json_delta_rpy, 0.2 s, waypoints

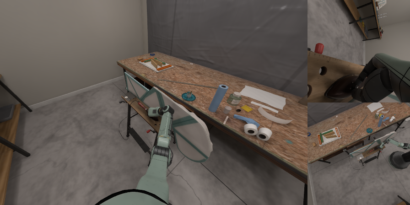R 710 -407 806, 52 -37 -77, 58 82 0, 2, tips 19 40 148, 22 70 150, 8 53 78, -13 50 69. Base. Head -31 40. Camera 103 -44 1559, 65 -39 -65, -52 -86 0

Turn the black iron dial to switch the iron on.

{"arm": {"position": {"x": 0.3, "y": 0.6, "z": -0.4}, "rotation": {"roll": 0.7, "pitch": 0.2, "yaw": -7.5}, "grip": 0.00, "thumb": {"thumb_x": 1.1, "thumb_y": 8.4, "thumb_z": -2.9}, "index": {"index_x": 1.7, "index_y": -9.9, "index_z": -2.9}, "middle": {"middle_x": 0.0, "middle_y": 1.0, "middle_z": -2.1}, "ring": {"ring_x": -1.0, "ring_y": 0.8, "ring_z": -1.0}}, "head": {"pan": -0.1, "tilt": 0.0}}
